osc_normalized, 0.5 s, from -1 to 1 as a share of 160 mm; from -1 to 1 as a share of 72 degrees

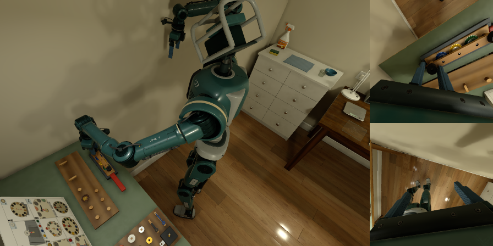R 328 -268 1274, 8 -2 -100, 0 -100 2, 110. L 563 280 909, 0 0 -100, -31 95 0, 31. Base. Camera 31 741 1810, 11 -67 -73, -95 -28 11

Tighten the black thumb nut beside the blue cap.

[0.000, 0.000, 0.000, 0.000, 0.000, 0.000, -1.00, 0.000, 0.003, 0.008, 0.001, 0.001, 0.828, 0.44, 0.000, 0.000, 0.000]
